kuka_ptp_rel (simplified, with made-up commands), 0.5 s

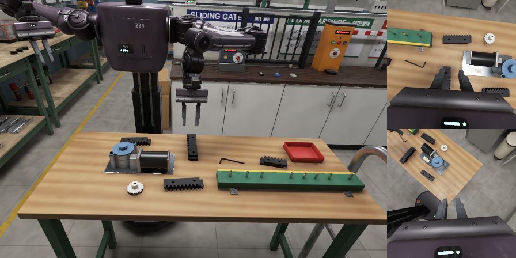R joints 45 105 -4 140 -78 38 -78, 342 -262 344, 31 32 -90, 71 -71 0, 19. L joints 83 69 -79 128 -84 -18 -32, 449 250 168, 38 0 -93, 0 -100 0, 35. Torso joints 778. Base. Camera 1147 228 587, -84 4 -54, 2 100 5

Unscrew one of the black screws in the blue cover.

R: PTP_REL {A1 4.72, A2 -7.67, A3 -9.53, A4 -3.98, A5 2.19, A6 -1.26, A7 19.90}
L: PTP_REL {A1 -0.18, A2 0.03, A3 -0.12, A4 -0.04, A5 0.23, A6 -0.21, A7 -0.11}
SET_torso({t1 1.4})
